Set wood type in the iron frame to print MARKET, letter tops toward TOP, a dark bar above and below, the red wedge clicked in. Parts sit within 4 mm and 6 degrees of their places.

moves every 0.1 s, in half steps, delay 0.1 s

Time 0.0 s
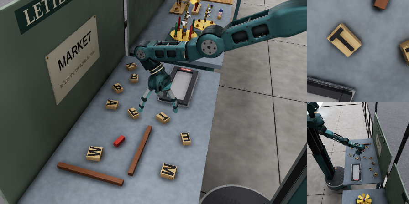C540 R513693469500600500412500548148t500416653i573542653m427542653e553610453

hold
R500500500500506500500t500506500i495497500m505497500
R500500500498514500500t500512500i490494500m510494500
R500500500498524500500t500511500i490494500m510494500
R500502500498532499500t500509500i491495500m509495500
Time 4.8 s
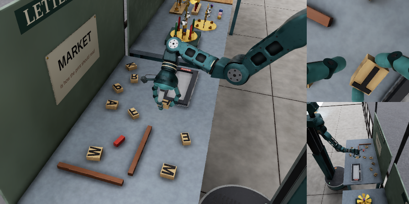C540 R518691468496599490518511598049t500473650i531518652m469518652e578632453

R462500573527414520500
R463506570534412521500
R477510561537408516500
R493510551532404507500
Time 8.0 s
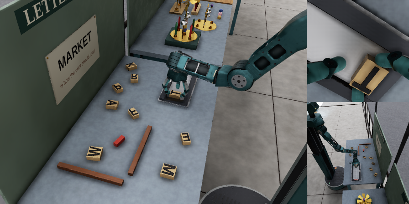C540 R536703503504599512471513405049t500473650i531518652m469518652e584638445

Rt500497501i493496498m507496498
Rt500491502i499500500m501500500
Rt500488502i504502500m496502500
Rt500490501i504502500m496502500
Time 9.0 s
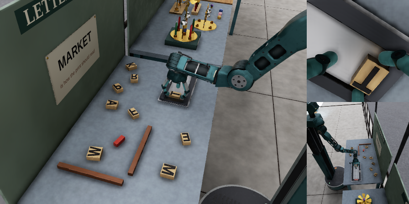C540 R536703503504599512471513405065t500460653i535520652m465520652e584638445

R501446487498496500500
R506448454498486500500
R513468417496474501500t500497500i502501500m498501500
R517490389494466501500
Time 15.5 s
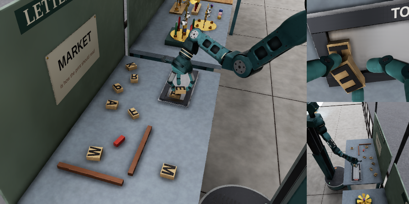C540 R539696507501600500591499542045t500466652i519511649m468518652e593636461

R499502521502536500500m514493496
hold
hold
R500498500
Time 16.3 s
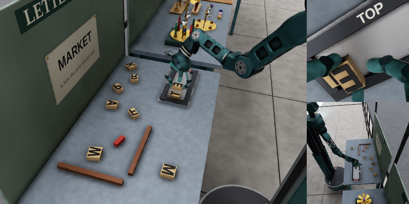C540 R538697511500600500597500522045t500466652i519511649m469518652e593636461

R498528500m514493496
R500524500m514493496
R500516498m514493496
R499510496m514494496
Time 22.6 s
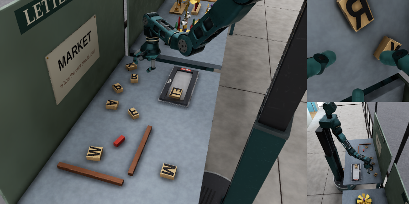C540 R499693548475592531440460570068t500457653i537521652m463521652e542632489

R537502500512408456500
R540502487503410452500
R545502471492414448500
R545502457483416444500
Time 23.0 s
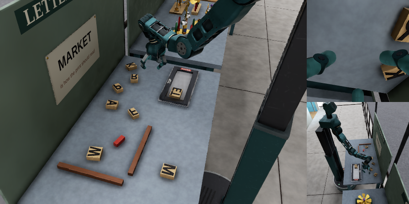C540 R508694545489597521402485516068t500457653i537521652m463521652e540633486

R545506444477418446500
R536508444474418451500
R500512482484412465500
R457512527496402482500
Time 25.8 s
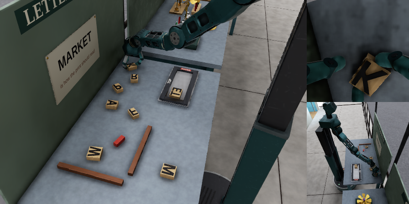C540 R476705565486597521553525419048t500474651i531518652m469518652e534626493

hold
hold
R500498500
R500480500
R502460500
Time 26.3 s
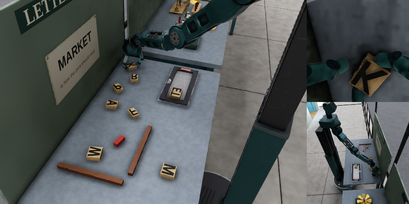C540 R476704565486597521553525419046t500477650i531518652m469518652e534627492

R514442491500504500500
R530438479500510500500
R557454456500520500500
R580476440500530500500
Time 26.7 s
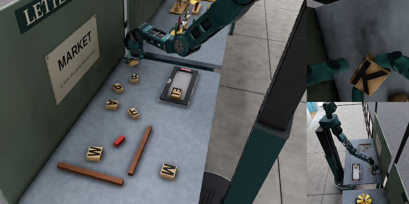C540 R481693562487597522549526416046t500477650i531518652m469518652e542635483

R598496428500538500500
R604504424500542500500
R609510423500542500500
R609510423500542498500
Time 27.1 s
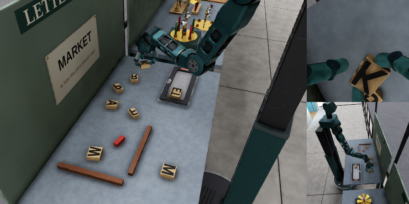C540 R501692547492597525525526407046t500477650i531518652m469518652e557645466

R609510423500544498500
R607510422500546498500
R607510424500546498500
R604510426501544498500
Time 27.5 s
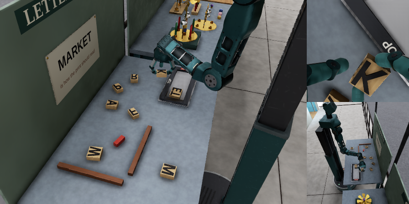C540 R524694531500597525495525403046t500477650i531518652m469518652e571648451

R586510439501538498500
R562508457500528500500
R534504478500516500500
hold
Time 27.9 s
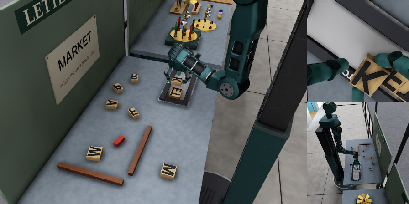C540 R540695520506597525472526408046t500477650i531518652m469518652e579648443

hold
hold
hold
hold
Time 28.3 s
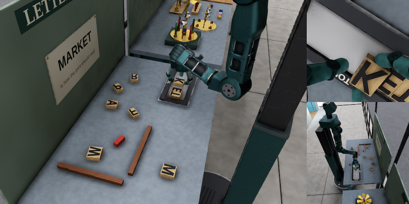C540 R541695520507596525471526408046t500477650i531518652m469518652e579648443

hold
hold
R500506500498500499500
R500516498
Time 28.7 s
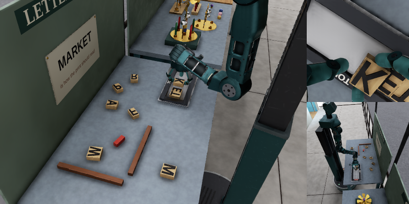C540 R541696519507597525471526408046t500477650i531518652m469518652e579648443

R500524498
R500528498
R500524498
R500518498
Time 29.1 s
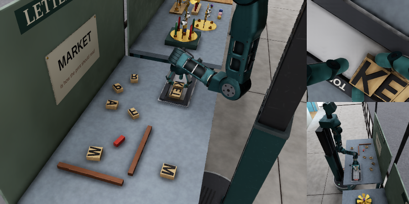C540 R541701519508597524471526408046t500477650i531518652m469518652e579648443

R498510499
R497506497
Rt500496501i492495498m508495498
Rt500488502i499499499m501499499
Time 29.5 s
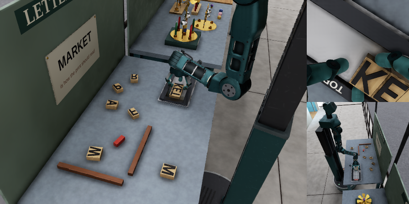C540 R540703519508597524472526408047t500476650i531518652m469518652e579648443

Rt500484503i503502500m496502500
Rt500487502i504502500m495503500
Ri504502500
Ri502501500m498501500
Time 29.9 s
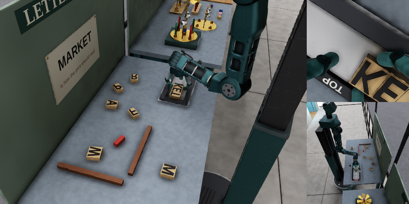C540 R540703519508597524471525408064t500460653i535520652m465520652e579648443

hold
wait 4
R496468501500502498500
R488440503495510497500
R460444513485534495500
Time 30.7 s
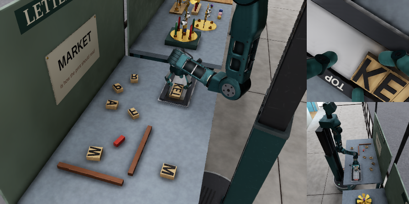C540 R540697519509597523469525408065t500459653i535520652m465520652e578648445

R431470522476560493500t500498500i502501500m498501500
R414488526470576495500
R410498529469582499500
R413504541473578508500
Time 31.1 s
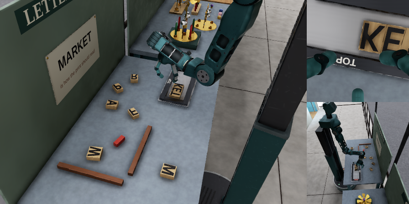C540 R524693523517599498429510430068t500458653i537521652m463521652e552644468

R415506551479574515500
R421508547481576523500
R424510536479580525500
R433508522477586524500
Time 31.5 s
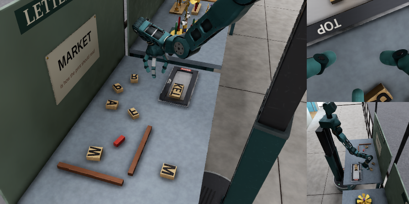C540 R506695531496598478403491478069t500458653i537521652m463521652e535628491

R442504507474592520500
R448502498474594520500
R451500493476596520500
R448504496481596525500
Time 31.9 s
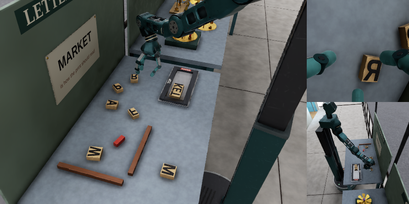C540 R494695532465590474413479544069t500458653i537521652m463521652e535619503

R443508501487592526500
R448508504495578524500
R458506504500558518500
R478506501501532512500
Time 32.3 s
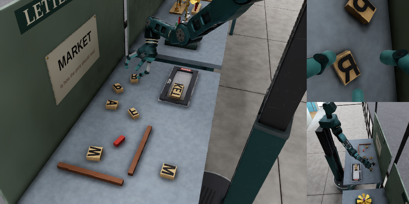C540 R483696533443582496453472584069t500458653i537521652m463521652e542628496

R492502500
R500500500500502502500
hold
hold
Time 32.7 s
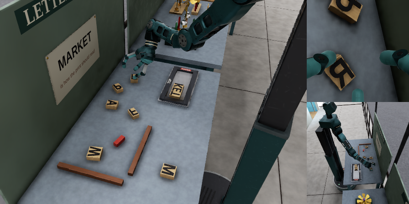C540 R482696533441581499459471586069t500458653i537521652m463521652e543630495

R500520500
R500536502502500500500t500503500i498499500m502499500
R500540502t500509500i493496500m507496500
R500530502t500512500i490494500m510494500
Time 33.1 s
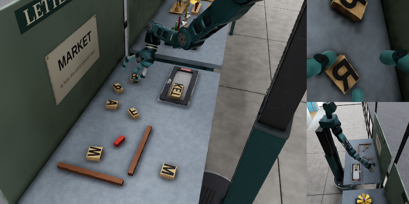C540 R482701534441581500459470586063t500461653i535520652m465520652e542628496

R500518500t500510500i490494500m510494500
Rt500501499i499500500m502499499
Rt500504498i498499499m506496498
R500504500t500508497i495497497m511494496
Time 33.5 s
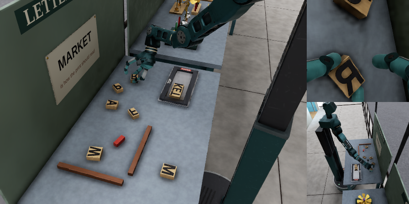C540 R482703534441581500459470586053t500465653i528516652m468519653e541627497

Rt500509497i493496497
Rt500511497i493496498m513493496
hold
hold
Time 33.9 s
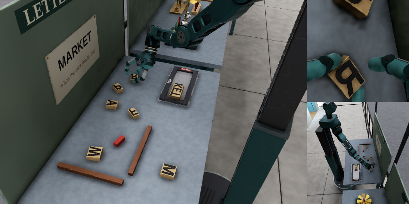C540 R482704534441581500459470586046t500466652i520512649m469518652e541627497

hold
R500478502
R502454501500504500500
R514438499500512500500
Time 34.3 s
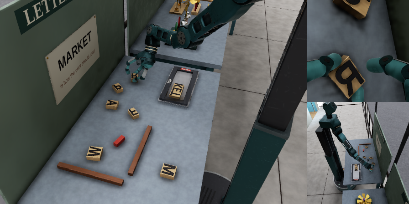C540 R482699534441581501459470586045t500466652i519511649m468518652e543629495

R531440493500524500500
R553456490500542500500
R571476488500558500500
R590494483498576500500
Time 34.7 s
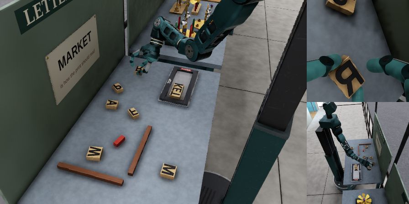C540 R492690533444581516484470594045t500466652i519511649m468518652e554639483

R601504483499590502500
R607510481500596502500
R605510482500596500500
R603508482500596500500
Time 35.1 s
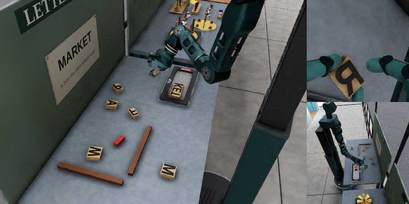C540 R514691530465581547545471584045t500466652i519511649m468518652e568648459

R599508485500596500500
R598508487502596500500
R594508488502592500500
R578508490502576500500
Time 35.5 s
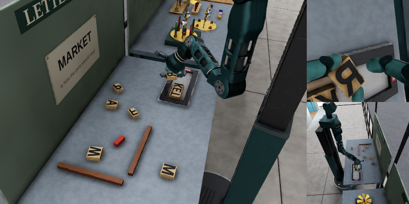C540 R535693528502581558588470538045t500466652i519511649m468518652e576648441

R556506493500556500500
R528502498500532500500
R510500500
hold
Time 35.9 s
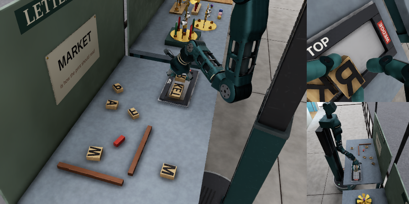C540 R543693527518581556595471513045t500466652i519511649m468518652e578647438

hold
R500510500
R500522500502498500500
R500530500
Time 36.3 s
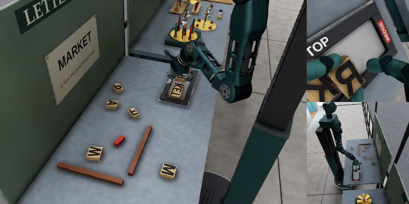C540 R543696527518581556595470513045t500466652i519511649m468518652e578647438

R500532500500498500500
R500526498
R498516499
R497508497
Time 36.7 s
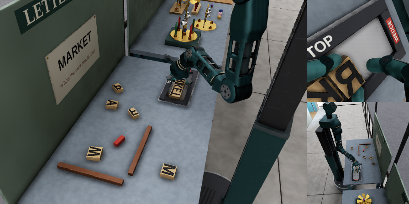C540 R543701527517581556595470514045t500466652i519511649m468518652e578647437

R499504496t500508498m510495497
Rt500503499m503498499
R500502498t500499500m499500500
Rt500499500i501501500m499501500
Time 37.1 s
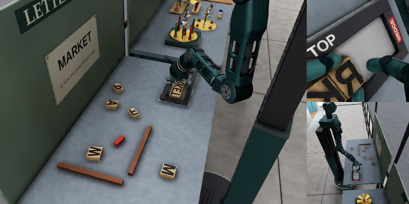C540 R543701527517581557595470514047t500464652i519511649m467519652e578647437

Rt500498500i502501500m499501500
Rt500498500i503502500m498501500
Rt500495500i507504501m496502500
Ri511506502
Rt500498500i511506503m499501500
Ri508505502m501499500
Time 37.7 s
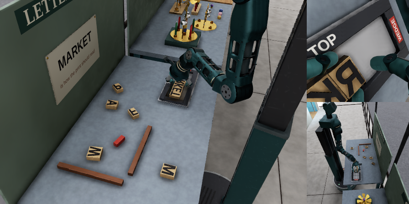C540 R543702526517581556595470514060t500459652i528516650m463521652e578647437

hold
hold
hold
hold
R498470499
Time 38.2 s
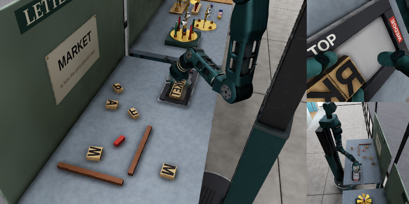C540 R543702526517581556595470514064t500459652i534520652m465520652e578647437

R488442494498494500500
R459444475490480502500
R426466456482464502500t500498500i503502500m498501500
R402488443478454503500
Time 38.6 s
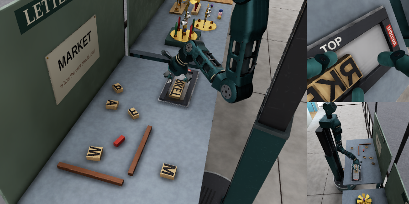C540 R535692521509584553592473528065t500459652i535520652m464521652e578647439

R393502437476448502500
R388510434473446500500
R386510434472444496500
R386512434474446494500
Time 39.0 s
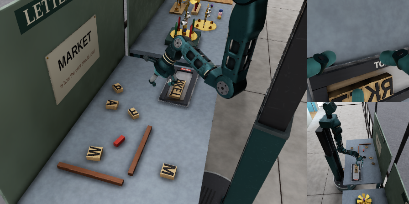C540 R512693508493592538575480564069t500458652i537521652m463521652e573648449

R386512434474448494500
R384512435475450491500
R384510435475450489500
R384510435476454487500
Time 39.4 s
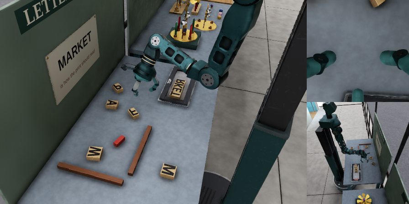C540 R489696493489598518546489588069t500457652i537521652m463521652e557646461

R386512434478458485500
R393510439482462486500
R407508446485468487500
R431504459488478491500
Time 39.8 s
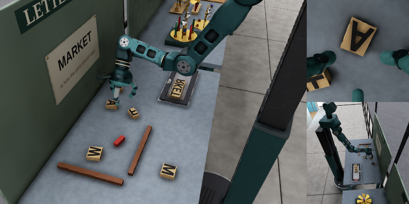C540 R467698480497600504519497598069t500457652i537521652m463521652e532636468

R457502473492486494500
R481502488
hold
hold
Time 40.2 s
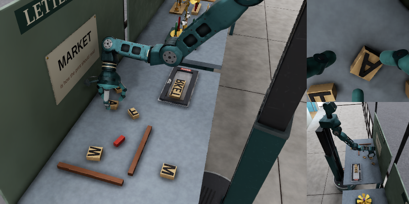C540 R461698477500600500513500599069t500457652i537521652m463521652e524631469

hold
R498518500
R498534500498500500500t500503500i498499500m502499500
R498538500t500508500i493496500m507496500
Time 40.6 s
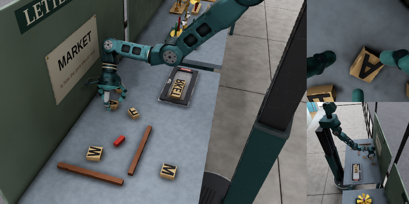C540 R461702477500600500513500599068t500458652i537521652m463521652e523630470

R498530500t500512500i490494500m510494500
R500518500t500511500i490494500m510494500
Rt500500499i499499500m502499500
Rt500500499i495497498m506497498
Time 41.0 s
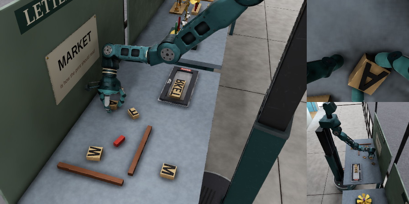C540 R461706477500600499513501599052t500469652i531518653m468518653e522629471

Rt500503498i491495497m510494496
Ri490494496m511494496
Ri490494497
hold
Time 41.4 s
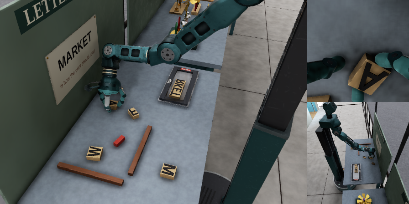C540 R461706477500600499513501599049t500472650i531518652m469518652e522629471

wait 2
R502470501
R505438505500494500500
R521422522503472503500
R533428546506450509500
